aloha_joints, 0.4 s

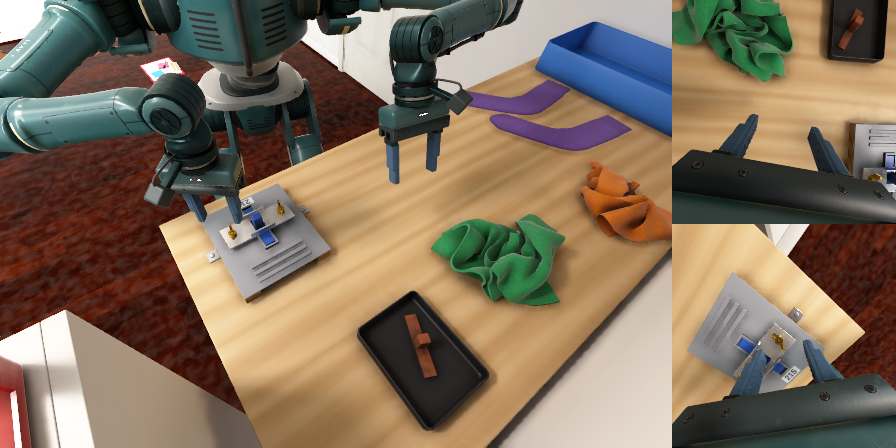R joints 78 33 -76 108 -99 100 91, 429 -106 95, 3 -1 -100, -32 -95 0, 53. L joints 93 62 -89 123 -105 86 71, 446 249 132, 34 5 -94, 16 -99 1, 70. Torso joints 288. Base. Camera 817 -13 539, -57 18 -80, 27 96 2
[1.630, 1.075, -1.554, 2.145, -1.835, 1.493, 1.236, 0.64, 1.370, 0.574, -1.329, 1.879, -1.729, 1.743, 1.591, 0.48, 0.288, 0.000, 0.000, 0.000]

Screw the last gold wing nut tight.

[1.630, 1.075, -1.553, 2.145, -1.835, 1.493, 1.236, 0.64, 1.434, 0.700, -1.322, 2.049, -1.767, 1.744, 1.152, 0.81, 0.288, 0.000, 0.000, 0.000]
